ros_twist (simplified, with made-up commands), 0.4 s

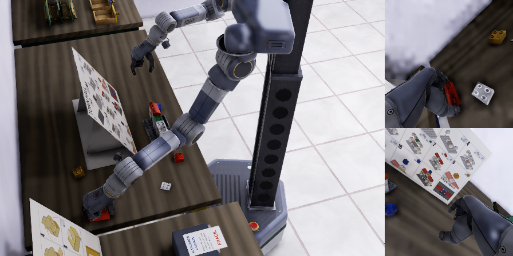R 443 -160 103, 0 0 -100, 94 34 0, 35, tips 15 12 125, 15 81 125, 6 44 74, -9 40 66, -21 39 59. L 509 518 18, 0 0 -100, -98 -22 0, 42, tips 15 -7 125, 15 -83 126, 7 -44 74, -10 -40 66, -21 -39 59. Base. Camera 178 1380 1243, 2 -72 -69, -100 -4 1

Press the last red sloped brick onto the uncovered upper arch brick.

right_twist: {linear: {x: 0.000, y: 0.000, z: 0.000}, angular: {x: 0.00, y: 0.00, z: 0.00}}
right_gripper: {position: 0.035}
right_thumb: {thumb_x: 0.000, thumb_y: 0.000, thumb_z: 0.000}
right_index: {index_x: 0.000, index_y: 0.000, index_z: 0.000}
right_middle: {middle_x: 0.000, middle_y: 0.000, middle_z: 0.000}
right_ring: {ring_x: 0.000, ring_y: 0.000, ring_z: 0.000}
right_little: {little_x: 0.000, little_y: 0.000, little_z: 0.000}
left_twist: {linear: {x: 0.000, y: -0.003, z: 0.024}, angular: {x: 0.00, y: 0.00, z: 0.01}}
left_gripper: {position: 0.025}
left_thumb: {thumb_x: 0.001, thumb_y: -0.034, thumb_z: -0.004}
left_index: {index_x: 0.002, index_y: 0.033, index_z: -0.005}
left_middle: {middle_x: 0.000, middle_y: -0.001, middle_z: -0.011}
left_ring: {ring_x: 0.000, ring_y: 0.000, ring_z: -0.010}
left_little: {little_x: 0.001, little_y: -0.002, little_z: -0.010}
cmd_vel: {linear: {x: 0.000, y: 0.000}, angular: {z: 0.000}}
